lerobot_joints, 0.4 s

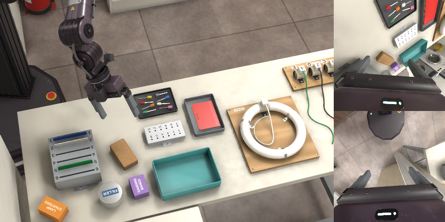R joints 165 6 -124 103 -42 67 -166, 375 18 263, 0 0 -100, 0 100 0, 110. L joints 19 122 -30 109 -58 -2 89, 408 610 111, 32 41 -85, 15 87 47, 110. Torso joints 597. Base. Camera 1220 800 1395, -54 -3 -84, -9 100 2
{"right_j1.pos": 165.2, "right_j2.pos": 5.5, "right_j3.pos": -124.4, "right_j4.pos": 103.3, "right_j5.pos": -42.5, "right_j6.pos": 67.1, "right_j7.pos": -165.8, "right_grip.pos": 100, "left_j1.pos": 18.9, "left_j2.pos": 122.2, "left_j3.pos": -29.6, "left_j4.pos": 109.2, "left_j5.pos": -57.8, "left_j6.pos": -2.3, "left_j7.pos": 89.4, "left_grip.pos": 100, "t1.pos": 596.8, "forward.pos": 0.0, "left.pos": 0.0, "turn_left.pos": 0.0}

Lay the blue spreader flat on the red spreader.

{"right_j1.pos": 165.2, "right_j2.pos": 5.5, "right_j3.pos": -124.4, "right_j4.pos": 103.3, "right_j5.pos": -42.5, "right_j6.pos": 67.0, "right_j7.pos": -165.7, "right_grip.pos": 100, "left_j1.pos": 29.4, "left_j2.pos": 117.7, "left_j3.pos": -31.8, "left_j4.pos": 122.6, "left_j5.pos": -54.7, "left_j6.pos": -8.2, "left_j7.pos": 122.6, "left_grip.pos": 100, "t1.pos": 597.3, "forward.pos": 0.0, "left.pos": 0.0, "turn_left.pos": 0.0}
